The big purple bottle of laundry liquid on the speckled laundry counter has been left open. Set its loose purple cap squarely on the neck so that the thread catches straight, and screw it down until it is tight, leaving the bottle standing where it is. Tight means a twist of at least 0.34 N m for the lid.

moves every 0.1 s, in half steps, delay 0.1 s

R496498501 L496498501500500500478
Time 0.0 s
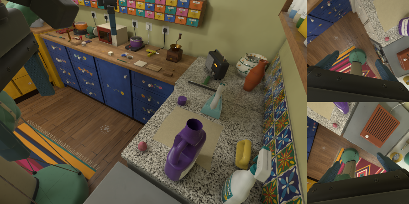C541 R460541286500600500524500403110e385492183 L461545415500600500524500403110e374509505

R506510504501498496500 L508508504500498500500
R520532508503494489500 L528522508500494500500
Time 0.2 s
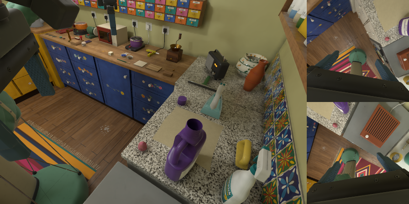C541 R460541286500600500524500403110e385492183 L461545416500600500524500403110e374509505

R538558513504488482500 L552542510500490500500
R556582517509486476500 L571556512500488500500e549524482
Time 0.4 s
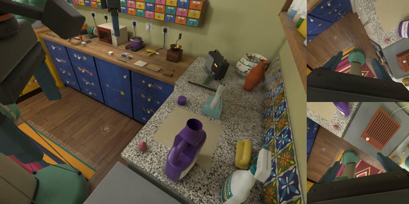C541 R463545287505600501527500404110e386493183 L465549416500600500527500404088e375510505

R564594521509484472500 L583566514499486498500e554526478
R564596521511482471500 L583566514499484498500e556528477
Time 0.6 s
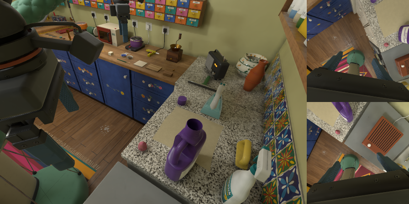C541 R470555288513599505532500405110e389497182 L473555417499600500532500405088e380512503

R560592522513482470500 L581566515499484498500e559530474
R560594522515482470500 L581566515499484498500e561530469
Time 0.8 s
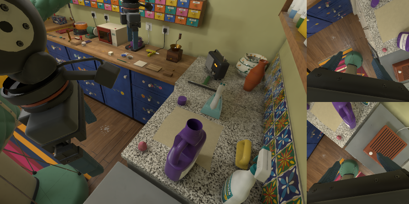C541 R477565290523597510538500408110e393502180 L482562419499600500537500407088e384515501

R560594522515482470500 L581566515499484498500
R561590524515482470500 L581566515501484497500
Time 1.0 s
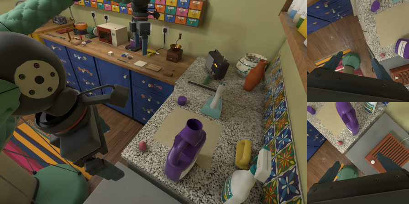C541 R484575292532594516544501410110e396507178 L491570420499600500542500409088e390517499

R561592524516482472500 L584568516501484497500
R561592524516482472500 L584566516499484498500e564540459
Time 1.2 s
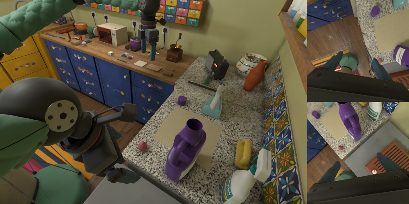C541 R490585295540589523550500413110e400513177 L500577421500600500547500412088e395521496

R561592524518482473500 L584566516499484498500e565538455
R561594524520482472500 L584566516499484498500e568542450
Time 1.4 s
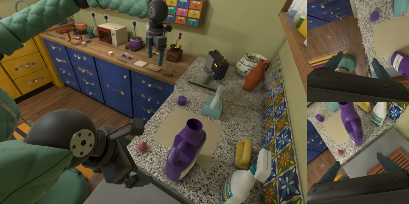C541 R497595297546583530555500417110e403518177 L509584423500600500553500415088e400524493

R558590523521482474500 L580566513499484498500e568550450
R558592523521482474500 L583568514501484497500e569550443
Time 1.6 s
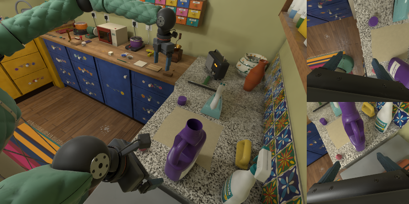C541 R504605299551577539560500420110e407524176 L518591424499600500557500418088e406528489

R556586521520484477500e560552522 L581568515501484497500
R551580521520486477500e560544526 L581572515501484497500
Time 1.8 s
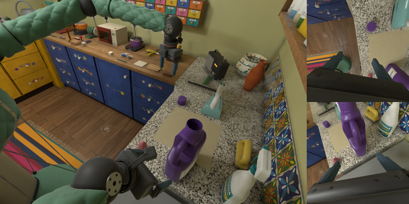C541 R510615301555569547565500424110e412530177 L527599425499600500562500421088e411532484

R540562518517488482500e549546521 L577572514499484498500
R528548514513490487500e541558514 L574576513499484498500
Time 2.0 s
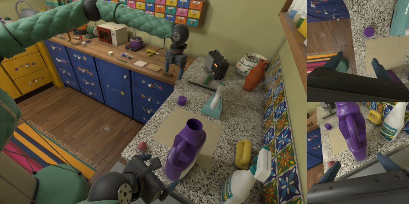C541 R515623303557562554569500427110e416535178 L535606427500600500566500425088e417536479

R515526508508494491500 L570580513499484498500
R505508503 L565584512501484497500
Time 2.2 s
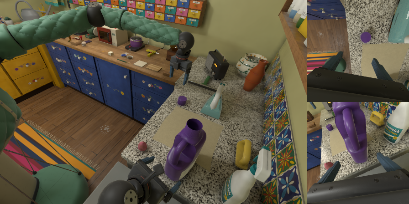C541 R518628304557558558571500430110e419540179 L543615428499600500570500429088e422542474

L552584510501486497500
L539582508501486497500e547574432
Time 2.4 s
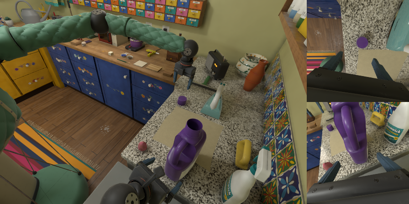C541 R519628304558556559572500430110e420544178 L550624429499600500574500433088e427549468

L523570507499488498500e534562444
L512554504499492498500e527552455
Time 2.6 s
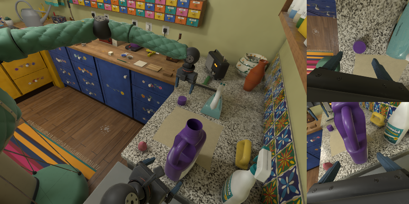C541 R519628305558556559572500430110e419544178 L554633430500600500577500437088e431555463

L503532503
L499510503502498499500
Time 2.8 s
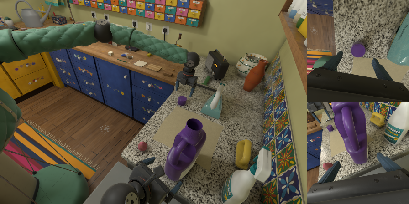C541 R519628305558556559572500430110e419544178 L555638430500600499579500438088e432559461

L496498501
hold
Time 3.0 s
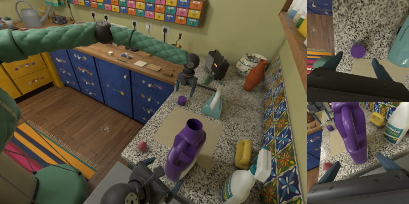C541 R519628304558556559571500430110e419544178 L555639430500600500579500439088e433560461

L496498501
hold
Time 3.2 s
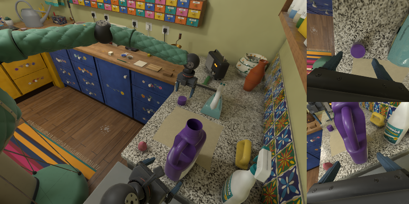C541 R519628304558556559571500430110e419544178 L555639430500600500579500439088e433560460

hold
R495494504 L495496504
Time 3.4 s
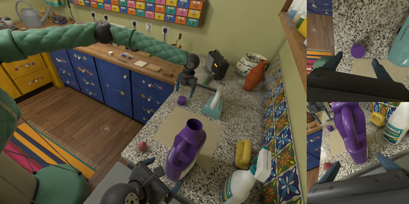C541 R519628304558556559572500430110e419544178 L555639430500600500579500439088e433560460

L492494503
hold
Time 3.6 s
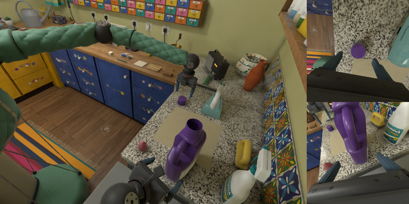C541 R519628305558556559572500430110e419544178 L555639430500600500579500439088e433560461

L496496501
hold
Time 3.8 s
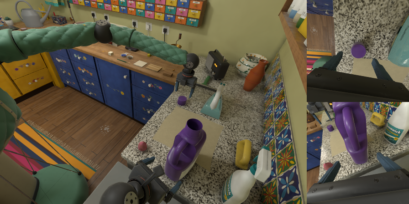C541 R518628305558556559572500430110e419544178 L555639430500600500579500439088e432559461

R499498503
R510508511 L497514503
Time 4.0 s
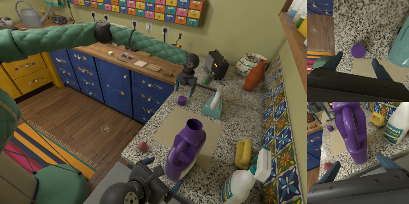C541 R518628305558556559571500430110e419544178 L555639430500600500579500439088e433559461

R523520524 L499534503
R539536540 L499562503
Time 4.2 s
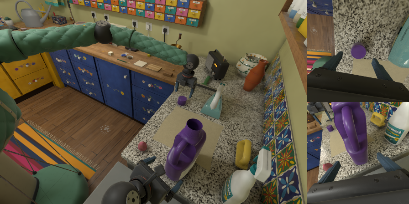C541 R520629306558556559572500430110e421545178 L555641430500600500579500439088e433560461

R546546550 L498576501e520560464
R541540545e572510564 L498566501e518552466
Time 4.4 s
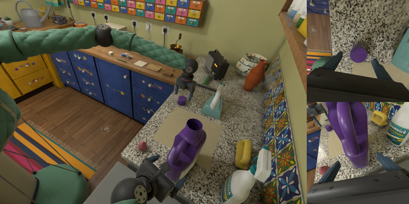C541 R525634311558556559572500430110e426547182 L555648430500600500579500439088e433564460

R525526532e558492559 L496542499e515542470
R510506516 L494516500499500498500e512532473
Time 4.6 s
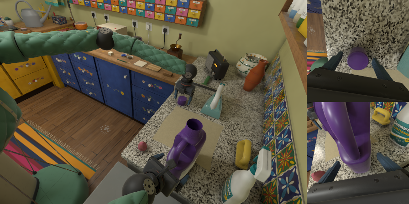C541 R529638315558557559572500430110e432549188 L556655430500600500579500439088e434568459

R499498504500500500500
hold
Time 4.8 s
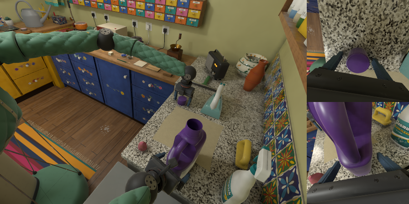C541 R530639316558556559572500430110e435547190 L555657430500600500579500439088e434569459

R498496501500500500460 L498496501500500500460
R498500501500500500460 L500500500500500500460
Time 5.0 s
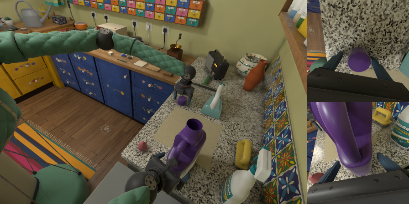C541 R530639316558556559572500430110e435547191 L555656430500600500579500439088e434569460

R499498503500500500460 L498500501500500500460
R498498501500500500460 L496498501500500500460
